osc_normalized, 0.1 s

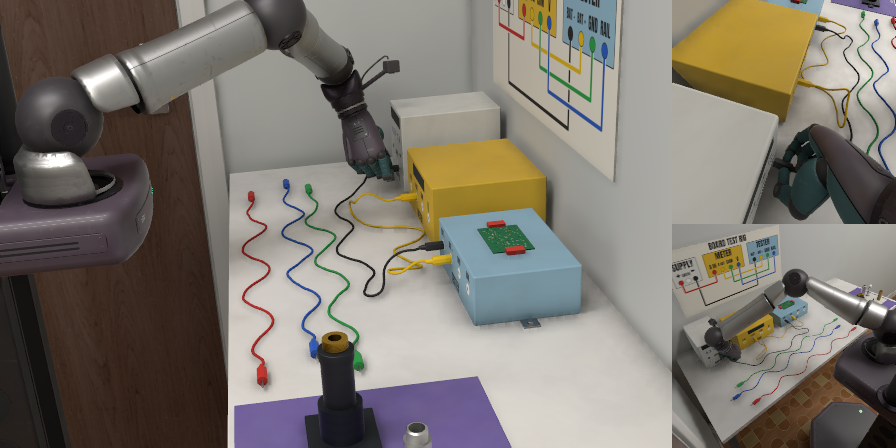R 570 403 31, 41 35 -84, -5 -91 -40, 0, tips 17 36 105, 18 58 107, 7 45 63, -10 43 57, -22 42 51. Base. Camera 342 -1235 608, 6 92 -38, 99 -10 -7

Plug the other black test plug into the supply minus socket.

[0.019, 0.007, 0.004, 0.000, 0.000, 0.000, 1.00, 0.000, 0.000, 0.000, 0.000, 0.000, 0.000, 0.000, 0.000, 0.000, 0.000, 0.000, 0.000, 0.000, 0.000, 0.000, 0.000, 0.000, 0.000]
